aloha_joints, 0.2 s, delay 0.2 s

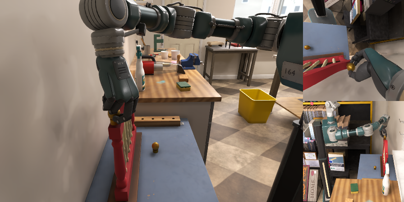R joints 98 12 -91 56 103 -90 -81, 643 -17 1093, 32 -37 -87, -47 74 -48, 23, tips 14 27 124, 24 66 125, 6 65 125, -10 40 59, -21 40 54. Torso joints 745. Base. Camera 653 389 1295, -23 -88 -41, -97 25 -1
[1.705, 0.215, -1.592, 0.976, 1.801, -1.567, -1.411, 0.24, 0.014, 0.027, 0.124, 0.024, 0.066, 0.125, 0.006, 0.065, 0.125, -0.010, 0.040, 0.059, -0.021, 0.040, 0.054, 0.745, 0.000, 0.000, 0.000]

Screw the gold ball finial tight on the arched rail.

[1.739, 0.219, -1.663, 0.978, 1.730, -1.448, -0.446, 0.09, 0.018, 0.046, 0.118, 0.022, 0.055, 0.122, 0.005, 0.056, 0.121, -0.010, 0.041, 0.057, -0.021, 0.040, 0.052, 0.745, 0.000, 0.000, 0.000]
